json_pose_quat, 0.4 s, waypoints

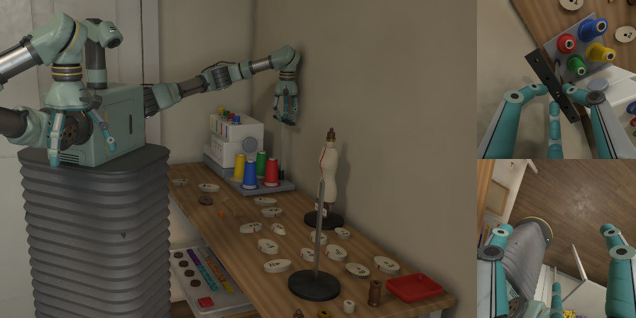R 278 -418 398, 0 0 -100, -71 -71 0, 142, tips 0 -82 147, 71 41 147, -71 41 147. L 441 629 286, 0 0 -100, -70 -72 0, 27, tips 0 19 149, 18 -13 148, -18 -14 147. Base. Camera 980 -1225 696, -35 89 -29, 93 37 3
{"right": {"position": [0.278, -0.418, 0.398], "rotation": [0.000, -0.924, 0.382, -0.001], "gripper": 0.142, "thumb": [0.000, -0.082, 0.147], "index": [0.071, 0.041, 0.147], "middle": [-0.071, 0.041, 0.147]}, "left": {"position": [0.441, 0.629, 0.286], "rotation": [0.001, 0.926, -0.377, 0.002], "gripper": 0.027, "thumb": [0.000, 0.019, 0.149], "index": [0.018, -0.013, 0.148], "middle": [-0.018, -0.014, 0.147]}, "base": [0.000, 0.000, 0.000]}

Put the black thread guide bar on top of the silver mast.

{"left": {"position": [0.441, 0.629, 0.284], "rotation": [0.000, 0.927, -0.376, 0.002], "gripper": 0.012, "thumb": [0.000, 0.002, 0.141], "index": [0.013, -0.002, 0.143], "middle": [-0.011, -0.004, 0.144]}}
